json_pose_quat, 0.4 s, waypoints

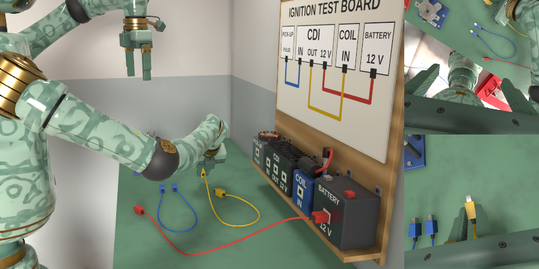R 602 -37 851, 17 55 -82, 95 -30 0, 15. L 412 -1 1176, 0 0 -100, 0 -100 0, 110. Base. Camera 16 -1015 1291, 49 83 -26, 86 -51 -1
{"right": {"position": [0.602, -0.037, 0.851], "rotation": [0.179, -0.768, -0.565, -0.243], "gripper": 0.015}, "left": {"position": [0.412, -0.001, 1.176], "rotation": [0.000, -1.000, 0.000, 0.000], "gripper": 0.110}, "base": [0.000, 0.000, 0.000]}

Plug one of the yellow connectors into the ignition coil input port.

{"right": {"position": [0.627, 0.035, 0.836], "rotation": [0.153, -0.820, -0.486, -0.261], "gripper": 0.000}, "left": {"position": [0.412, -0.001, 1.177]}}
